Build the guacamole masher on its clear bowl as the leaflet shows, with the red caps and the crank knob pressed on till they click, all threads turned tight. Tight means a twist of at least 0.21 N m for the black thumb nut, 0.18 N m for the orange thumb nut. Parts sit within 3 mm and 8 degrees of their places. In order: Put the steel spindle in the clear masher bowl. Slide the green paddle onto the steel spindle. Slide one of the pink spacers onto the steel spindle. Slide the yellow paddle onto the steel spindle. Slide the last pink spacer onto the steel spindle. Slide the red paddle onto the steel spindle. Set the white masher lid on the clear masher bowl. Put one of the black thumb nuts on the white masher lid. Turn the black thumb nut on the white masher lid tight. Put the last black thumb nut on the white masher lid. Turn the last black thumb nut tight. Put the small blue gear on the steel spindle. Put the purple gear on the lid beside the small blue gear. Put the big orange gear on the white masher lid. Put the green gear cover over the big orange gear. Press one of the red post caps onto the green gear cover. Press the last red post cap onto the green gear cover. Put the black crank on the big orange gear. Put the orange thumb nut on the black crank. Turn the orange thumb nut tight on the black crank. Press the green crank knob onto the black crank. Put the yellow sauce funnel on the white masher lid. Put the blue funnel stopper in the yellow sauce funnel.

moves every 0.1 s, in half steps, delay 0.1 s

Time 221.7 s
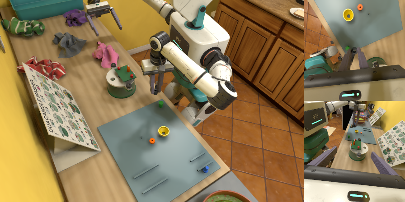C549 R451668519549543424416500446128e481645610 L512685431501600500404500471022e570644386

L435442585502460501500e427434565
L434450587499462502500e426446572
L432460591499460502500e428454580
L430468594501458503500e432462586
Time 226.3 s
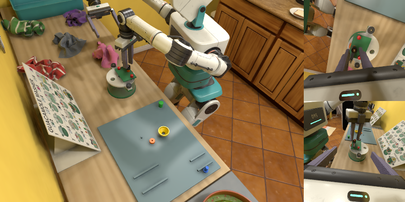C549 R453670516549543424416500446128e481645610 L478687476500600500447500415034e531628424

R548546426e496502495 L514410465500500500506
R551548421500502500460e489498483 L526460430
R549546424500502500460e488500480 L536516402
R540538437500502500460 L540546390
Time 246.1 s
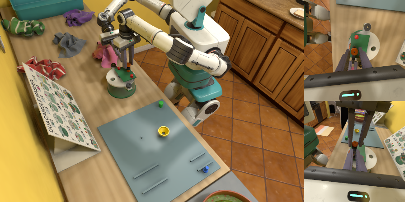C549 R472689485548543424415500447010e475647601 L478690476501600500438500421033e532626425

L500500500500398500500
L500500500500398500500
L500500500500398500500e515474519
L500500500500398500500
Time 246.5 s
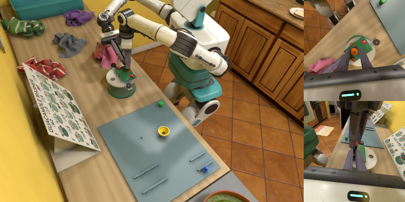C549 R472689485548543424415500447010e475647601 L478690476500600500511500401033e535620428

L500500500500398500500
L500500500500398500500
L500500500500398500500
L500500500500398500500e515472531
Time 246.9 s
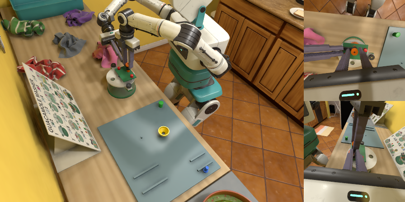C549 R472689485548543424415500447010e475647601 L478690476500600500578500438033e539615432

L500500500500398500500
L500498500500414500500
L500498500500454500500
hold
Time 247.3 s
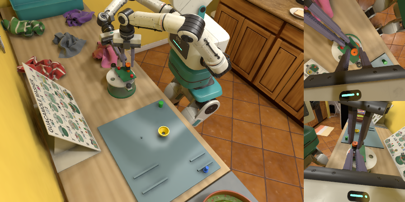C549 R472689485548543424415500447010e475647601 L478690476500600500600500506033e542610438

L500500500
L500500500500502500467
hold
hold
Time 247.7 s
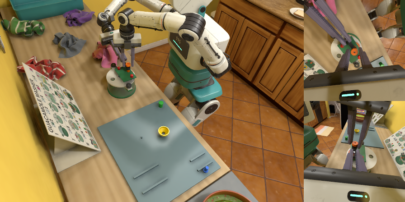C549 R472689485548543424415500447010e475647601 L478690476500600500599500512033e542609438

hold
hold
hold
L500500500500516500500
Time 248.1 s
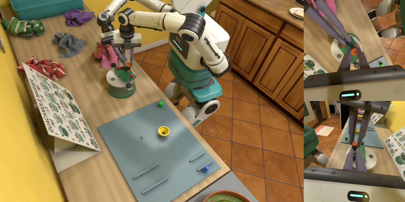C549 R472689485548543424415500447010e475647601 L478690476500600500599500511023e542609438

L500502500500556500500
L500502500500588500500
L500502500500600500500
L500502500500602500500
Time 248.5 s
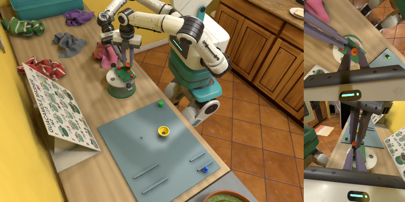C549 R472689485548543424415500447010e475647601 L478690476500600500597500474023e540612435

L500502500500602500500
L500502500500602500500e488522480
L500502500500602500500
L500502500500602500500
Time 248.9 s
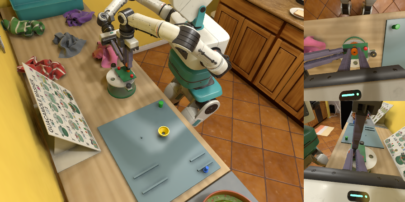C549 R472689485548543424415500447010e475647601 L478690476500600500550500414023e537617430

L500502500500602500500
L500502500500602500500
L498502499500602500500e489522487
L498502499501602498500
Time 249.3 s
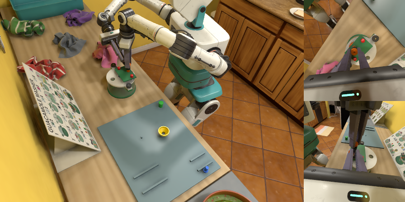C549 R472689485548543424415500447010e475647601 L478690476500600500475500403023e534623426

L500502500500602500500
L500502500502604501500
L499502502500604500500e490520493
L499502502500602500500
